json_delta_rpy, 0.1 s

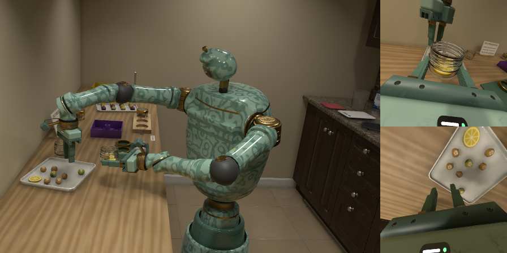R 660 -219 993, 0 -1 -100, 0 -100 1, 33. L 542 -127 997, 60 -79 -12, -80 -60 1, 63. Base. Camera 1193 1015 1596, -64 -70 -32, -75 65 10

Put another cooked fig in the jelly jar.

{"right": {"position": {"x": -1.1, "y": -16.3, "z": -12.1}, "rotation": {"roll": -0.1, "pitch": -0.2, "yaw": -2.0}}, "left": {"grip": 0.48}}
